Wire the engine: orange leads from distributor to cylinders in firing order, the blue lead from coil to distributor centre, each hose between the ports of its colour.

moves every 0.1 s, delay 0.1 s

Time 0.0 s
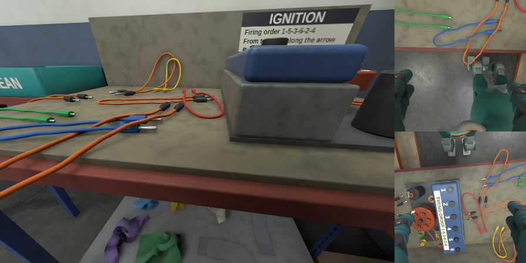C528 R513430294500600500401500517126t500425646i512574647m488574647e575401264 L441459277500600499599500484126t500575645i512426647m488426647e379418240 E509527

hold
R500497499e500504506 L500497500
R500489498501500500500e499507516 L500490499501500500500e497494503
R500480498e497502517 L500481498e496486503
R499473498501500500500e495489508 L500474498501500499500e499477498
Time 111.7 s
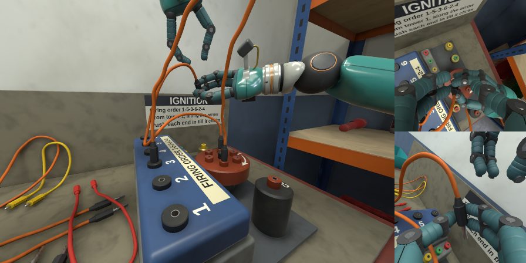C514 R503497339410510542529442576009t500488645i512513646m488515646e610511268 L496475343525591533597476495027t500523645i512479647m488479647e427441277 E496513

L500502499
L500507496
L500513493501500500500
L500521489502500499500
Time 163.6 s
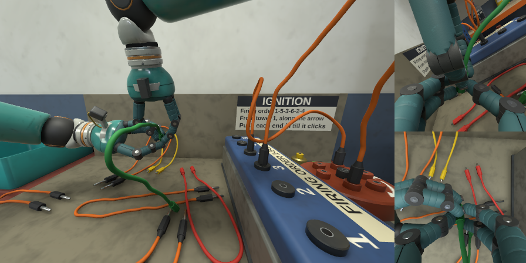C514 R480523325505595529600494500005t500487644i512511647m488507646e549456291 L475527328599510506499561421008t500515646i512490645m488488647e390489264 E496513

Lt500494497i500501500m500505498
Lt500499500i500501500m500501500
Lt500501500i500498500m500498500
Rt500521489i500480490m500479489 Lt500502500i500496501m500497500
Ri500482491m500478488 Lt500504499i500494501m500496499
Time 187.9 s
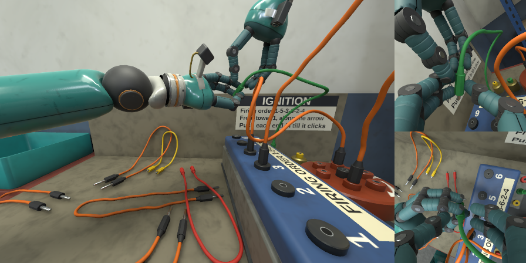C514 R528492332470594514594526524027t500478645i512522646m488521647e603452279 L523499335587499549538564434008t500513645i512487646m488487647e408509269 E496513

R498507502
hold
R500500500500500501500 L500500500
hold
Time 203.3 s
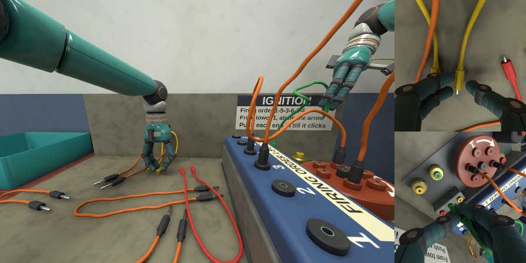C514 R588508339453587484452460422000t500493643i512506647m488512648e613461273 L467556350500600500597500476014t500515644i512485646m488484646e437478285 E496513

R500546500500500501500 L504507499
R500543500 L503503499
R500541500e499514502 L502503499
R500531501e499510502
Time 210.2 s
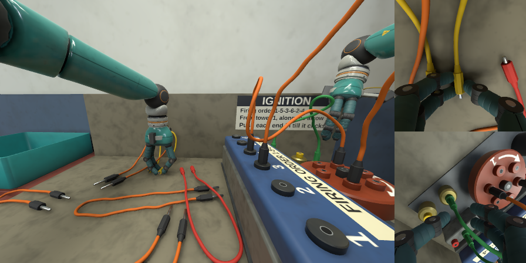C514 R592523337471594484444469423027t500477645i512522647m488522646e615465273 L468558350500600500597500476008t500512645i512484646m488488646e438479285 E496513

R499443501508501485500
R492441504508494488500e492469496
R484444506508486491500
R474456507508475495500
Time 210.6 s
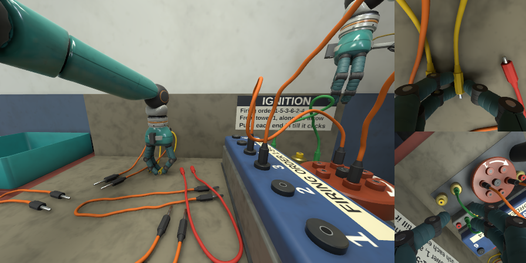C514 R591498338491599496444491418027t500477645i512522647m488522646e615451269 L468558350500600500597500476008t500512645i512484646m488488646e438480285 E496513

R468471506507466499500 L500502499
R464481506506461501500 L500498498
R465487505505461502500 L500492497500500500500
R464490505505460503500 L500480494502502498500
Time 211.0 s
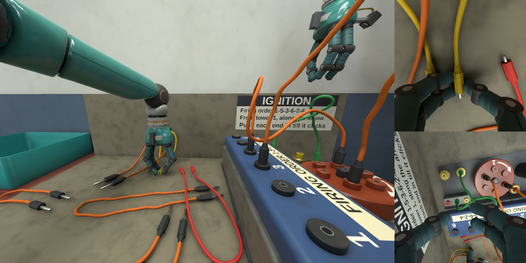C514 R577486340493600502490501400027t500477645i512522647m488522646e610445271 L468558349500600500597500476009t500512645i512484646m488488647e438479285 E496513

R465492504505461503500 L501473489505506495500
R468495504505464503500 L500476486510513490500
R471497504506467503500 L500483486515518486500
R470497504506466503500 L501486486519521484500e442487478
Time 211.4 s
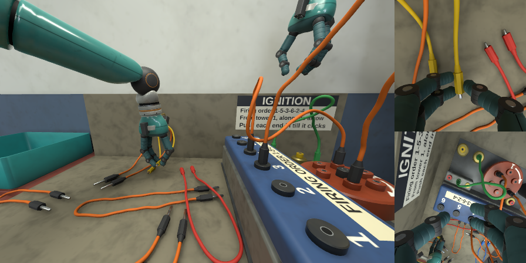C514 R561482342486599504549511414027t500477645i512522647m488522646e603446277 L469547345514598514591493459009t500512645i512484646m488488647e417468281 E496513

R468496504507464502500 L502488484523524483500e443493473
R466496504508462502500 L501489483527525484500
R464498504509461503500 L501490484530524485500
R462498504509462503500 L502490486531521487500
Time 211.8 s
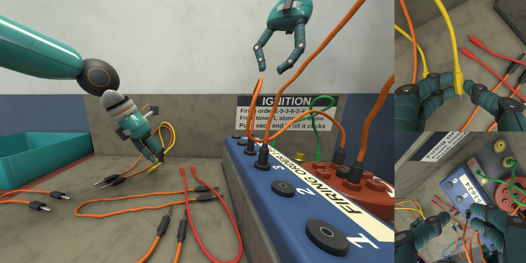C514 R549481344481598506583519448027t500477645i512522647m488522646e598446280 L470542340539584537572496431009t500512645i512484646m488488647e399467272 E496513

R462499503510463502500e483501509 L503491487532519488500
R461502502510464502500e483501508 L504492487532517490500
R459505500510467502500 L503492488531514492500
R458507499510471501500 L501492490530511493500
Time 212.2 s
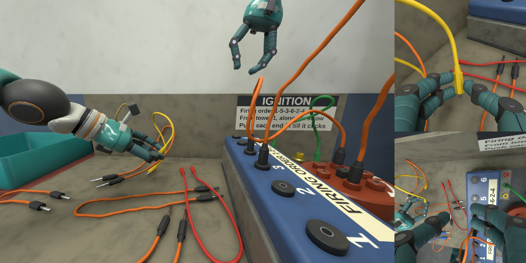C514 R532481345474596507597526502027t500477645i512522647m488522646e590447284 L471538334562555556552524418009t500512645i512484646m488488647e384476259 E496513

R458511497508475501500 L500492491531508493500m500510496
R457516495507479501500 L500492492531506494500
R454521493506483501500 L499493492531504495500
R452528489504490501500 L499493493531502496500
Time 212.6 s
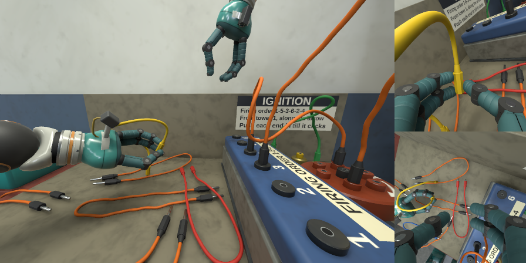C514 R513486343470595509589524539027t500477645i512522647m488522646e583451288 L472534330573523564545555430008t500512645i512484646m488488647e377502244 E496513

R450534487501496500500 L499496494527500496500
R449537485 L499497495520499497500
R451536486 L500498497513499498500m500508497
R458533487 L500500499506500499500
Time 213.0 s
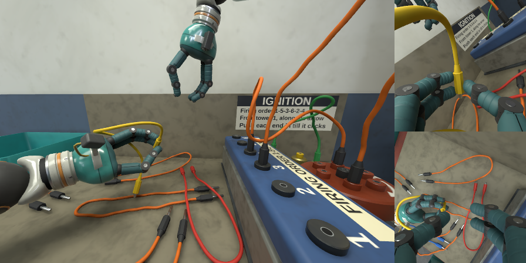C514 R491501338470595509586523545027t500477645i512522647m488522646e572456292 L472531327574497567547574452008t500512645i512484646m488488647e382525231 E496513

R466526490
R476518493
R485511496
R494505498
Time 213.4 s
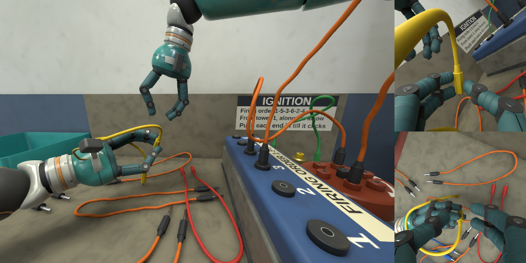C514 R478511334470595509586523545027t500477645i512522647m488522646e562461293 L472532327575494566547575454009t500512645i512484646m488488647e384528229 E496513

hold
hold
hold
hold
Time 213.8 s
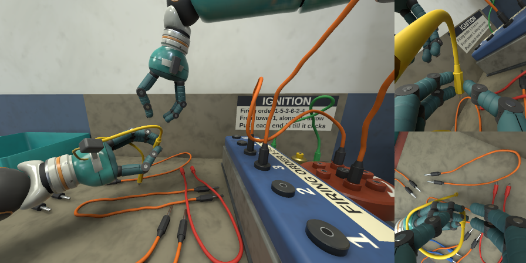C514 R477511333470595509586523545027t500477645i512522647m488522646e560462293 L472532327575494566547575454009t500512645i512484646m488488647e384528229 E496513

hold
hold
hold
hold
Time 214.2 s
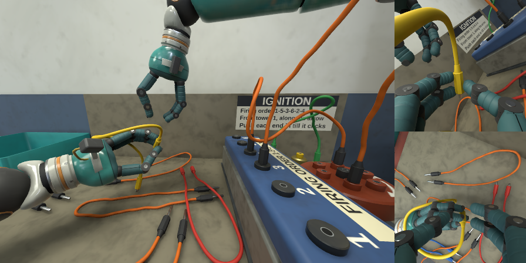C514 R477511333470595509586524545027t500477645i512522647m488522646e560462293 L472532327575494566547575454009t500512645i512484646m488488647e384528229 E496513

R500504497502496498500
R500509493505492496500
R501516487508486492500
R502521484511481489500
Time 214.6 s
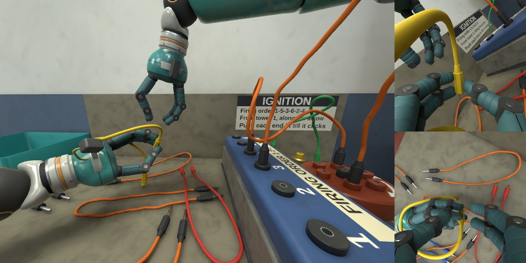C514 R477514332473596511583518553027t500477645i512522647m488522646e560462293 L472532327575494566547575454009t500512645i512484646m488488647e384528229 E496513

R500522485510481489500
R499521489508485490500
R499518495504491494500
R498513500
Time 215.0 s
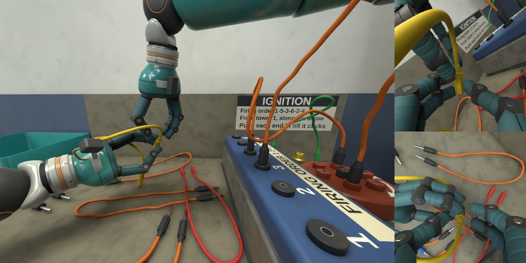C514 R477524326484597519568497573027t500477645i512522647m488522646e558463294 L472532327575494566547575454009t500512645i512484646m488488647e384527229 E496513

R498508502500499499500
R499503501
hold
hold
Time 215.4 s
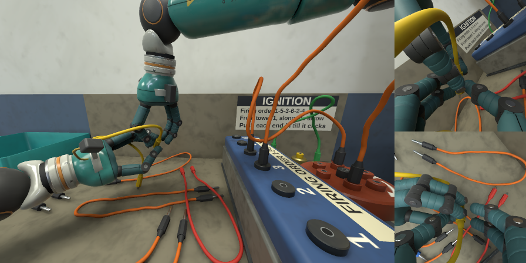C514 R477526327485597519567496574027t500477645i512522647m488522646e557464294 L472532327575494566547575454009t500512645i512484646m488488647e384527229 E496513

hold
Ri500499500
R501499500t500504500i500495500m500496500
R501499499
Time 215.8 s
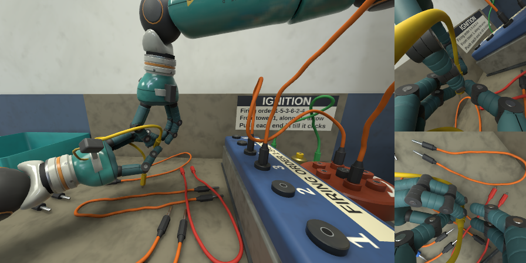C514 R477526327485597519567496574027t500477645i512521647m488522646e557464294 L472532327575494566547575454009t500512645i512484646m488488647e384527229 E496513

R500499499t500504500i500495500m500496500
Rt500504500i500495500m500496500
Rt500504500i500495500m500496500
Rt500504500i500495500m500496500
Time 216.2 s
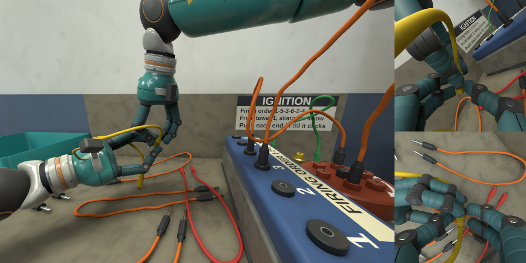C514 R477525326485597519567496574017t500482645i512516647m488517646e557464294 L472532327575494566547575454008t500512645i512484646m488488647e384527229 E496513

R500500500t500504500i500494499m500496500
Rt500504500i500493499m500496500
Rt500499500m500496500
Rt500499500i500493499m500496500
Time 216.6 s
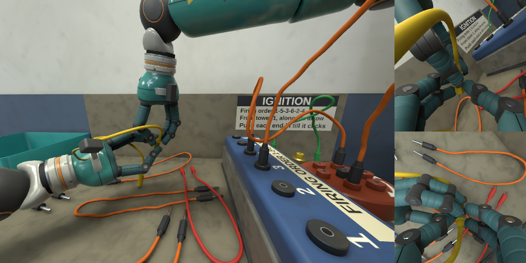C514 R477525326485597519567496574011t500486646i512514648m488512646e557464294 L472532327575494566547575454008t500512645i512484646m488488647e384528229 E496513

Ri500492499m500495500
Ri500492499m500495500
Ri500491499m500495500
Rt500510496i500490495m500495497
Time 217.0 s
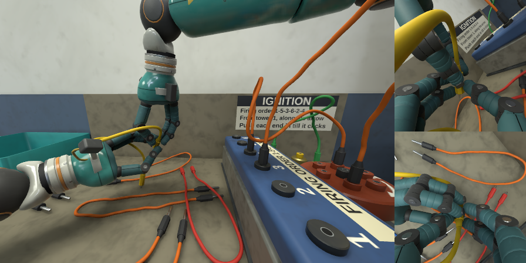C514 R477525327485597519567496574010t500484646i512512649m488509647e557464294 L472532326575494566547575454008t500512645i512485646m488488647e384528229 E496513

Rt500519492i500483492m500488494
Rt500526486i500478487m500483490
Rt500524487
Rt500523488i500477488m500481490
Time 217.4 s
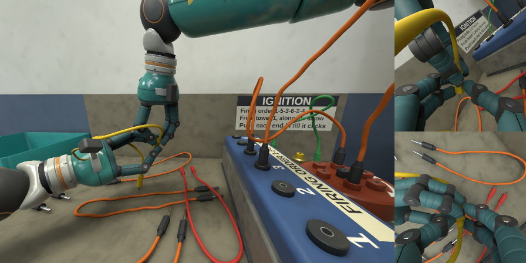C514 R477526327485597519567496574004t500489644i512510647m488509646e557464294 L472531326575494566547575454008t500512645i512485645m488488647e384528229 E496513

Rt500519491i500479490m500478489 Li500506499
hold
hold
Rt500519490
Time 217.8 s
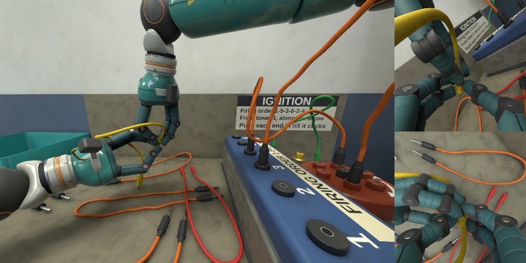C514 R477526327485597519567496574003t500489644i512509647m488509646e557464294 L472531326575494566547575454008t500512645i512486645m488488647e384528229 E496513

Lt500490496
hold
hold
hold
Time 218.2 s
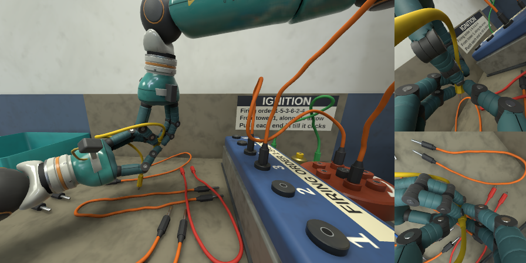C514 R477526327485597519567496574003t500489644i512509647m488509646e557464294 L472531326575494566547575454008t500512645i512486645m488488647e384528229 E496513

hold
hold
hold
hold
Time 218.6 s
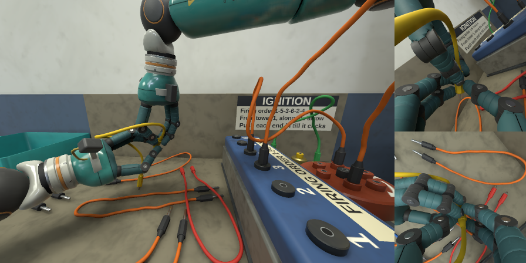C514 R477526327485597519567496574003t500489644i512509647m488509646e557464294 L472531326575494566547575454008t500512645i512485645m488488647e384528229 E496513

L500500500500500500500
hold
Rt500519491m500477488
hold
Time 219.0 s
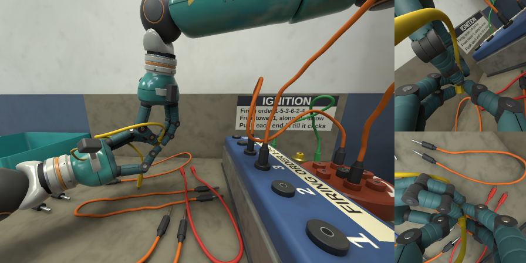C514 R477526326485597519567496574003t500489644i512509647m488509646e557464294 L472531326575493566547575454008t500512645i512485645m488488647e384528229 E496513

Lt500491496i500506499
Lt500497498i500502500m500502498
Lt500506500i500496501m500495499
Lt500510501i500494502m500491500
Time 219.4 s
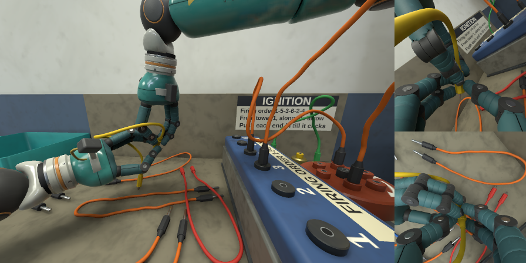C514 R477526327485597519567496574003t500489644i512509647m488509646e557464294 L472531326575493566547575454010t500514645i512485645m488487646e384528229 E496513

Lt500510500i500493501m500490500
Lt500506501i500494502m500493501
Lt500502500i500494501m500498500
Ri500483491m500477487 Li500496501
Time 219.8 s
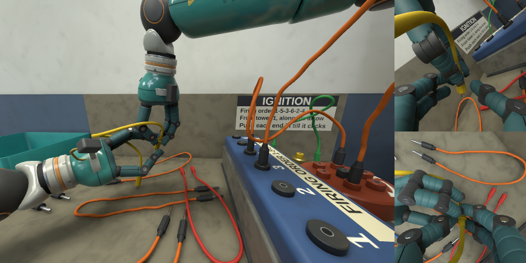C514 R477526327485597519567496574001t500489644i512506646m488509646e557464294 L472531326575493566547575454026t500522646i512479646m488479646e384528229 E496513

Rt500521488i500483491m500480490 Li500498501
hold
L498501499i500500501
L492502493i500501501
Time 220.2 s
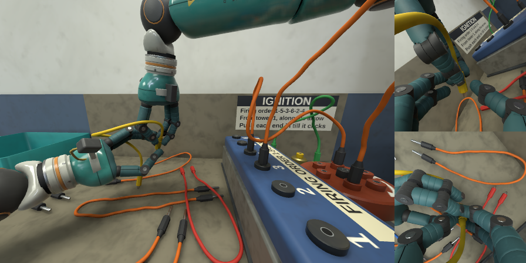C514 R477526327485597519567496574000t500490644i512501644m488509646e557464294 L472531326575493566547575454027t500522646i512476647m488479646e384528229 E496513

L486503488
L483503486i500503500
Ri500492495 L486502487i500503499
L493500493
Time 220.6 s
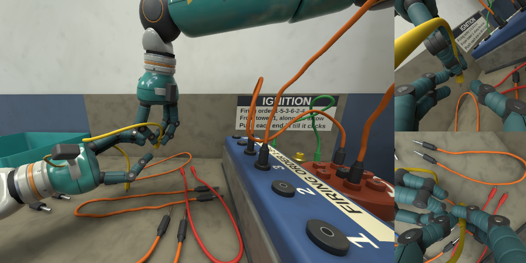C514 R477525326485597519567496574000t500490644i512496642m488510646e557464294 L466532321575494566547575454027t500522646i512477648m488479646e380526223 E496513

L498500498
hold
hold
hold
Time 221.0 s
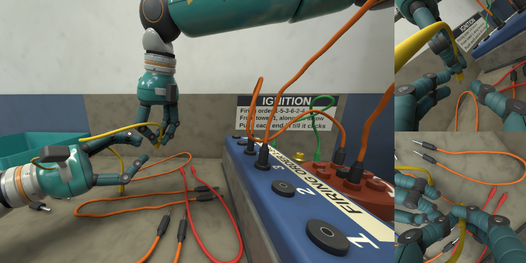C514 R477525326485597519567496574000t500491644i512496642m488510646e557464294 L465532320575494566547575454026t500522646i512479647m488479646e379525221 E496513

hold
hold
hold
hold
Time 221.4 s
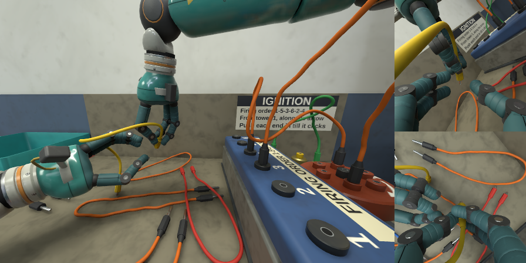C514 R477525326485597519567496574000t500491644i512496642m488510646e557464294 L465532320575494566547575454026t500522646i512479647m488479646e379525221 E496513

hold
hold
hold
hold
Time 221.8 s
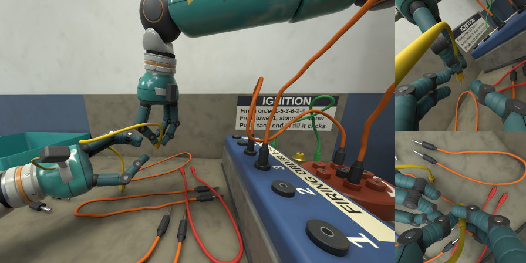C514 R477525326485597519567496574000t500491644i512496642m488510646e557464294 L465532320575494566547575454026t500522646i512479647m488479646e379526221 E496513

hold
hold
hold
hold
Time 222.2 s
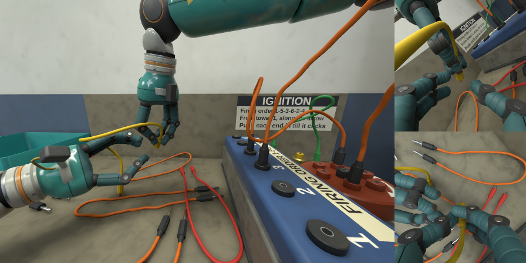C514 R477525326485597519567496574000t500491644i512496642m488510646e557464294 L465532320575494566547575454026t500522646i512479647m488479646e379526221 E496513

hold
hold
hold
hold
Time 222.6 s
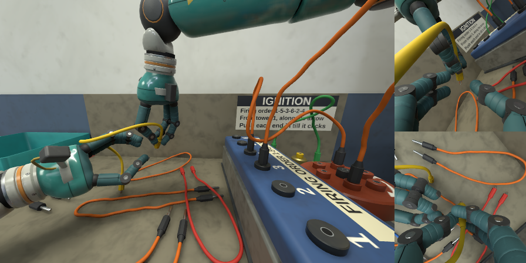C514 R477525326485597519567496574000t500491644i512496642m488510646e557464294 L465532320575494566547575454026t500522646i512479647m488479646e379526221 E496513

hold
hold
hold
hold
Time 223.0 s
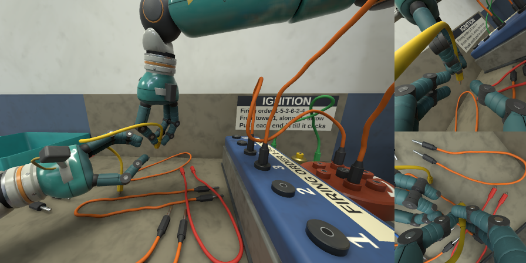C514 R477525326485597519567496574000t500491644i512496642m488510646e557464294 L465532320575494566547575454026t500522646i512479647m488479646e379526221 E496513

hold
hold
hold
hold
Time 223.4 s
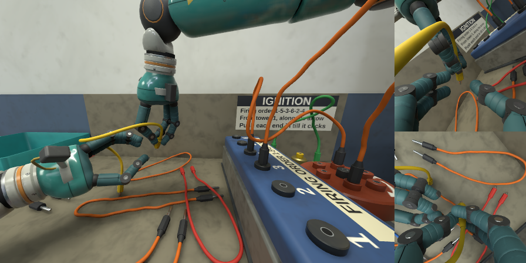C514 R477525326485597519567496574000t500491644i512496642m488510646e557464294 L465532320575494566547575454026t500522646i512479647m488479646e379526221 E496513

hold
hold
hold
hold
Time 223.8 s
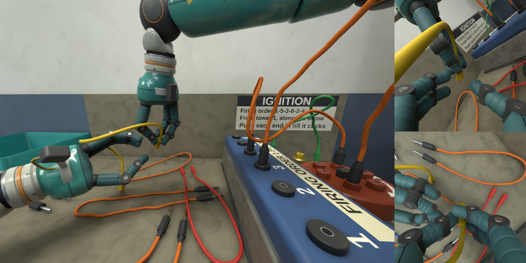C514 R477525326485597519567496574000t500491644i512496642m488510646e557464294 L465532320575494566547575454026t500522646i512479647m488479646e379526221 E496513

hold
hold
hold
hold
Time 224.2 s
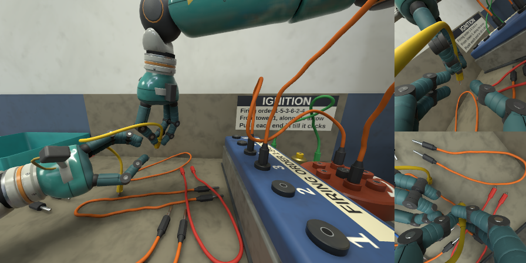C514 R477525326485597519567496574000t500491644i512496642m488510646e557464294 L465532320575494566547575454026t500522646i512479647m488479646e379526221 E496513

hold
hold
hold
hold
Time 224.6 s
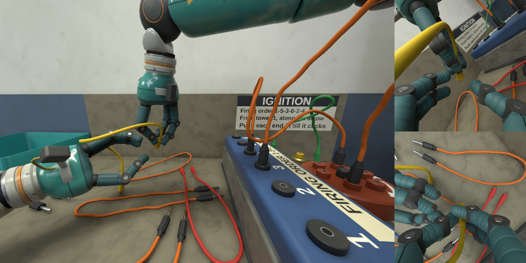C514 R477525326485597519567496574000t500491644i512496642m488510646e557464294 L465532320575494566547575454026t500522646i512479647m488479646e379526221 E496513

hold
Rt500512496i500500499m500488496
Rt500517492i500513504m500486493
Ri500513505
